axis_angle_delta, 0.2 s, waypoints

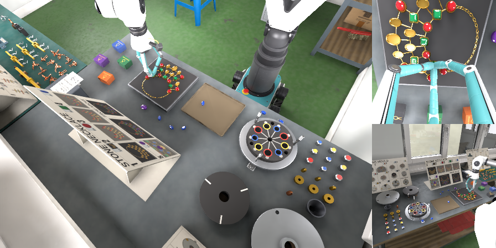R 494 -397 43, 0 0 -100, 83 -56 0, 0, tips 0 -6 199, 5 2 199, -6 3 199. Base. Camera 898 60 668, -37 -29 -88, -51 86 -7

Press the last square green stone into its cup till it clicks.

position: 0.6 0.5 0.4; rotation: -0.15 0.23 -0.96 2.6; thumb: 0.0 0.2 -0.1; index: -0.7 -0.3 -0.3; middle: 0.6 -0.3 -0.3
base: 0.0 0.0 0.0
